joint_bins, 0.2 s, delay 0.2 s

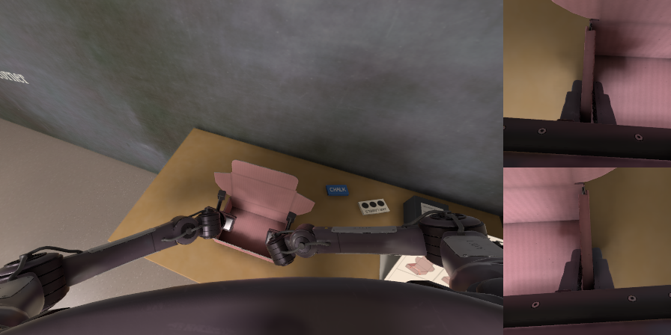R joints 34 39 -96 101 -20 -74 -50, 341 -144 31, 43 -23 -87, -37 -93 7, 12. L joints 27 36 -79 92 -8 -47 -115, 436 76 32, 48 -14 -86, -40 -91 -8, 12. Torso joints 922. Base. Camera 117 -5 803, 57 -4 -82, -7 -100 0

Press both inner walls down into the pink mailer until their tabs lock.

127 130 130 131 126 126 127 25 128 125 126 126 132 124 124 26 128 128 128 128
